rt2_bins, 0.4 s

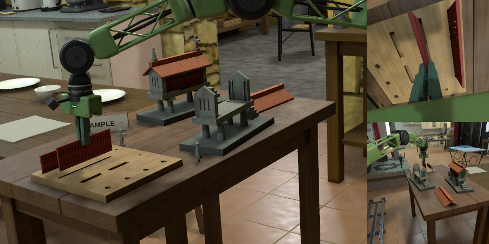R 1146 320 58, 4 6 -100, 84 -54 0, 4. Base. Camera 641 1798 548, 15 -95 -28, -99 -13 -8

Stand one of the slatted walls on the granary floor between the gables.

0 85 100 162 128 129 132 255 128 128 128
